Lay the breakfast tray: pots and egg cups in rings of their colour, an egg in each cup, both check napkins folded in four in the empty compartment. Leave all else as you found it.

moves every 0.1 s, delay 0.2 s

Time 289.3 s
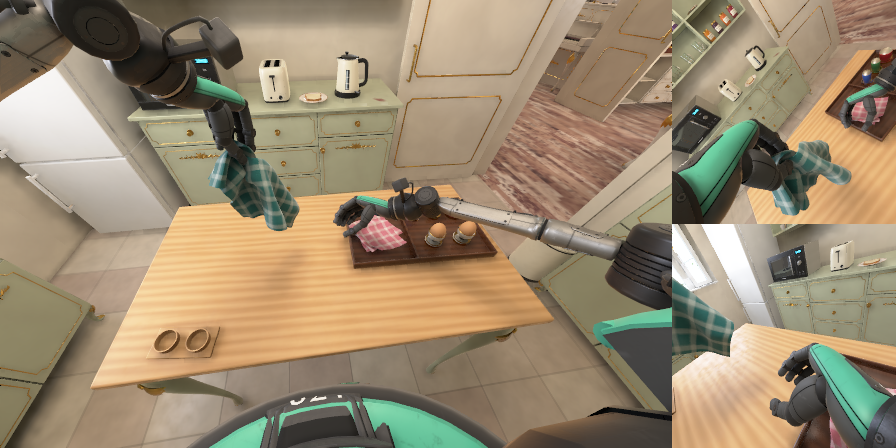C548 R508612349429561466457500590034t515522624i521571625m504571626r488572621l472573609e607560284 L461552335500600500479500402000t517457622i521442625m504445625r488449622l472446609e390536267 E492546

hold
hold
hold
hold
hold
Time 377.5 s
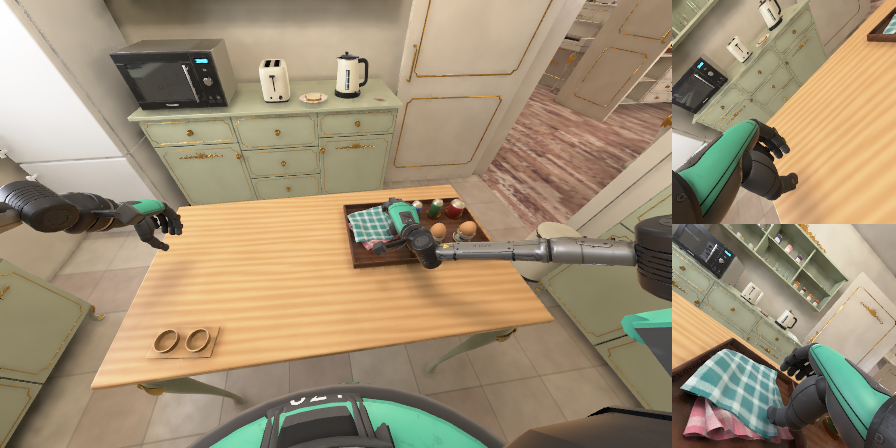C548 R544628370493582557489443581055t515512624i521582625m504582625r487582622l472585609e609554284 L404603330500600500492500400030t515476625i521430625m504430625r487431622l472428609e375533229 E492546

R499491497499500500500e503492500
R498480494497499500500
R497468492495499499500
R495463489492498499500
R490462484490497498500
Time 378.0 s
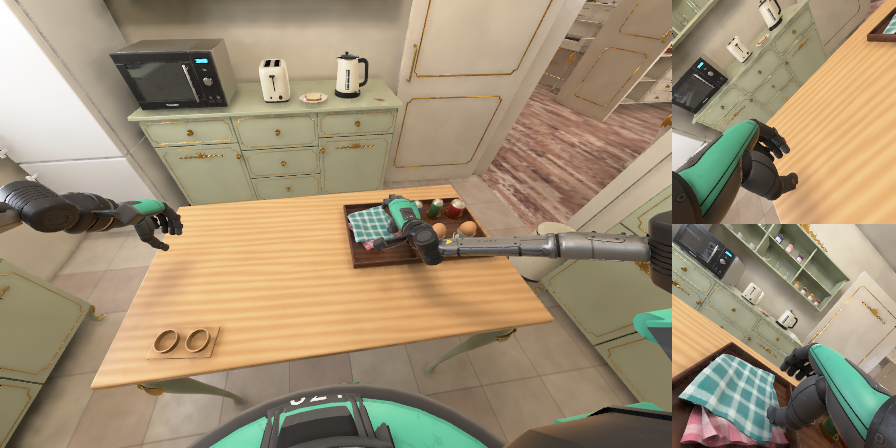C548 R543621368493584553488446583055t515512624i521582625m504582625r487582622l472585609e612550283 L404604330500600500492500400030t515476625i521430625m504430625r487431622l472428609e375533229 E492546

R483467478488496497500
R473477470486495496500e500482504
R466485465483494496500e494483511
R461490462482493496500e487486517
R460492460482493495500e482487521
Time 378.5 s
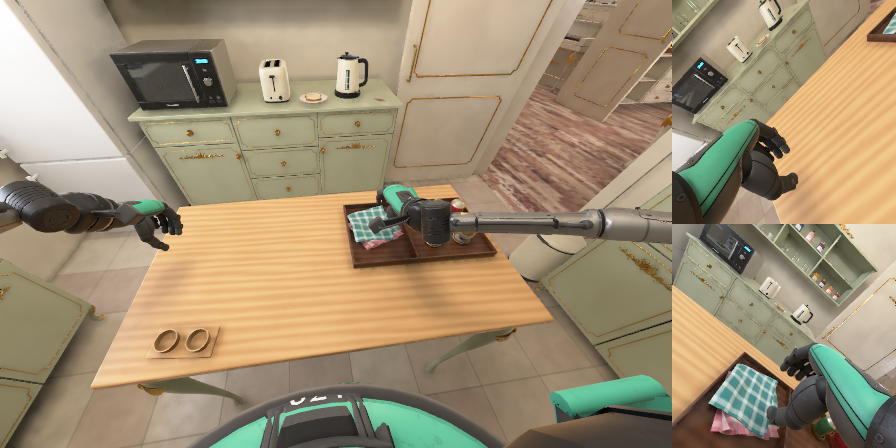C548 R533607354494594533480466592055t515512624i521582625m504582625r487582622l472585609e614540282 L404603330500600500492500400030t515476625i521430625m504430625r487431622l472428609e375533229 E492546

R460493461482494495500
R463494463483494495500
R471495471486495497500
R479496479490497498500
R489498489495498499500
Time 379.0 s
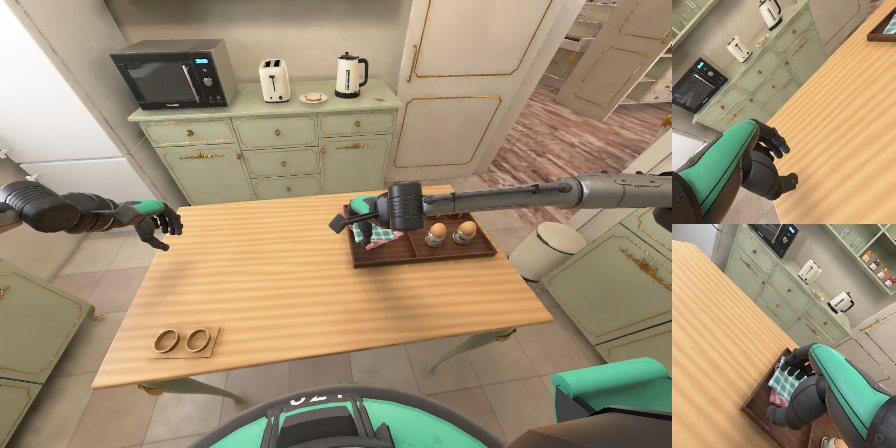C548 R514604335499600505468495595055t515512624i521582625m504582625r487582622l472585609e604535293 L404604330500600500492500400030t515476625i521430625m504430625r487431622l472428609e375533229 E492546

hold
hold
hold
hold
hold
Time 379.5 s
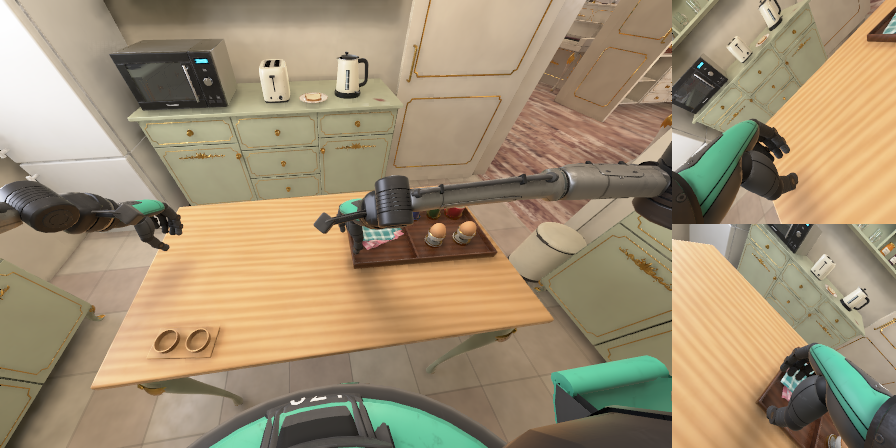C548 R511603332500600500466500594055t515512624i521582625m504582625r487582622l472585609e602535294 L404604330500600500492500400030t515476625i521430625m504430625r487431622l472428609e375533229 E492546

hold
hold
hold
hold
hold
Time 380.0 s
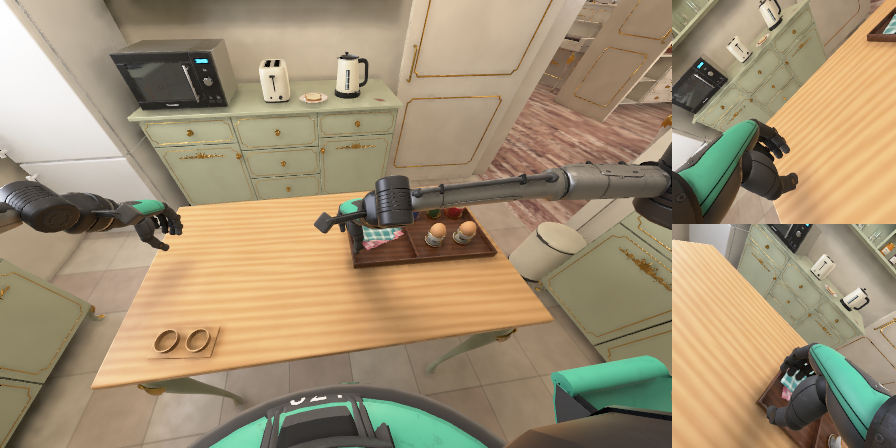C548 R511603332500600500466500594055t515512624i521582625m504582625r487582622l472585609e602535294 L404604330500600500492500400030t515476625i521430625m504430625r487431622l472428609e375533229 E492546

hold
hold
hold
hold
hold
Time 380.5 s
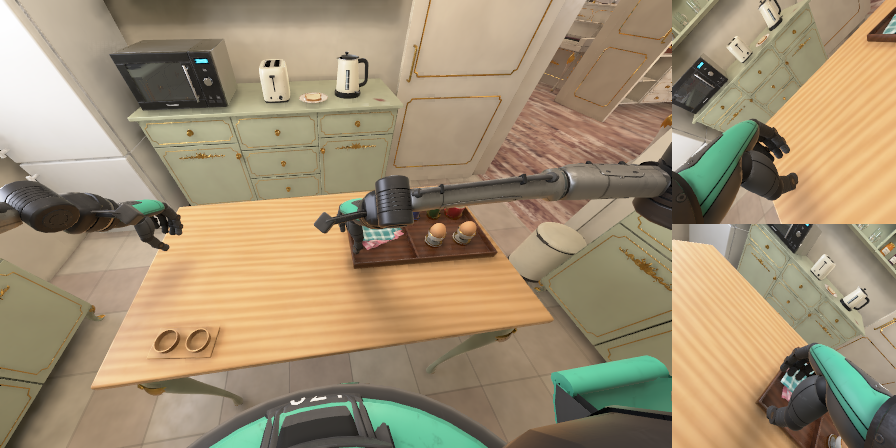C548 R511603332500600500466500594055t515512624i521582625m504582625r487582622l472585609e602535294 L404604330500600500492500400030t515476625i521430625m504430625r487431622l472428609e375533229 E492546

done
